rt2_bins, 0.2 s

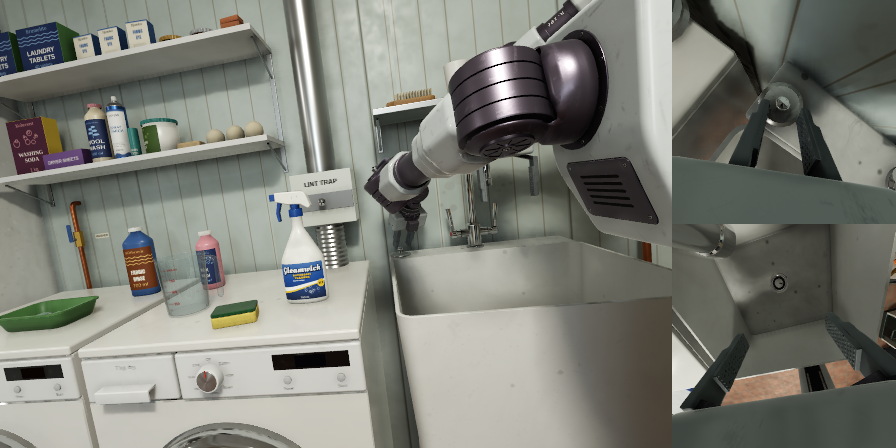R 510 60 493, 0 0 -100, 0 -100 0, 104. L 773 317 345, 51 22 -83, 40 -92 0, 36. Camera -364 356 562, 98 15 -10, 13 -98 -13

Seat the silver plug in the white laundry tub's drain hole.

0 128 128 128 128 128 128 0 135 132 120 128 128 128 167
